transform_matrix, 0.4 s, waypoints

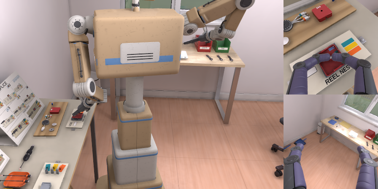R 269 -443 469, 88 23 -40, 34 -92 21, 126, tips 0 -74 146, 0 74 147. L 183 337 37, 47 49 -73, 72 -69 0, 1, tips 0 9 130, 0 -8 130. Base. Camera -1309 254 1001, 85 -19 -49, -21 -98 3
right matrix: 0.324 0.336 0.884 0.269 0.319 -0.919 0.233 -0.443 0.891 0.207 -0.405 0.469; gripper: 0.126; thumb: 0.000 -0.074 0.146; index: 0.000 0.074 0.147
left matrix: 0.506 0.724 0.469 0.183 0.532 -0.689 0.492 0.337 0.680 0.000 -0.734 0.037; gripper: 0.001; thumb: 0.000 0.009 0.130; index: 0.000 -0.008 0.130
base: 0.000 0.000 0.000

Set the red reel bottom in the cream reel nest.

right matrix: 0.325 0.337 0.884 0.269 0.320 -0.918 0.233 -0.443 0.890 0.207 -0.406 0.469
left matrix: 0.486 0.699 0.524 0.184 0.557 -0.710 0.431 0.338 0.674 0.082 -0.734 0.035; gripper: 0.000; thumb: 0.000 0.006 0.128; index: 0.000 -0.002 0.128
